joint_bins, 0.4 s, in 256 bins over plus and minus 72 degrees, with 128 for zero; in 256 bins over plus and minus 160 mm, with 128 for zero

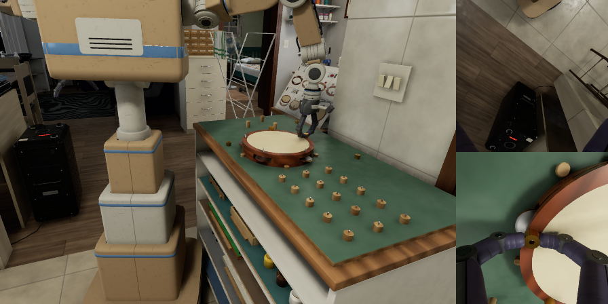R joints 52 119 -126 93 -19 14 -63, -56 -656 936, 0 0 -100, -65 76 0, 11, tips 0 -14 129, 0 13 130. L joints 99 55 -116 133 -73 -9 136, 265 319 1005, 0 0 -100, -87 49 0, 126, tips 0 101 126, 0 -101 129. Torso joints 643. Base. Camera -1025 -331 1290, 92 -3 -40, -2 -100 3

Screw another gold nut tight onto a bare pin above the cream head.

148 135 129 127 107 124 200 0 128 128 128 128 128 128 128 128 128 128 128 128 128 255 128 128 128 128 128 128 128 128 128 128
